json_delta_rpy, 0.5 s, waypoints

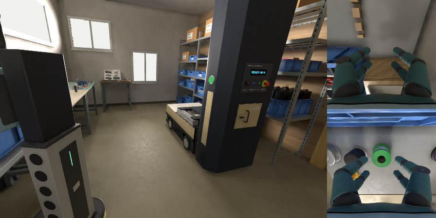R 522 -367 909, -1 0 -100, 92 39 -1, 57, tips 19 -37 130, 19 36 131, -19 37 131, -19 -37 131. L 476 383 951, 0 0 -100, 92 39 0, 47, tips 19 32 131, 19 -32 131, -19 -31 131, -19 32 130. Base. Camera -649 528 1220, 7 -95 -30, -100 -8 3

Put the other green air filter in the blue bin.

{"right": {"position": {"x": -0.9, "y": -0.4, "z": -55.2}, "rotation": {"roll": -0.3, "pitch": -0.3, "yaw": 0.0}, "thumb": {"thumb_x": 0.0, "thumb_y": -0.2, "thumb_z": 0.0}, "index": {"index_x": 0.0, "index_y": -0.5, "index_z": 0.0}, "middle": {"middle_x": 0.0, "middle_y": -0.3, "middle_z": 0.0}, "ring": {"ring_x": 0.0, "ring_y": -0.3, "ring_z": 0.0}}, "left": {"position": {"x": -0.1, "y": 0.1, "z": -0.1}, "rotation": {"roll": 0.1, "pitch": 0.0, "yaw": 0.0}}}
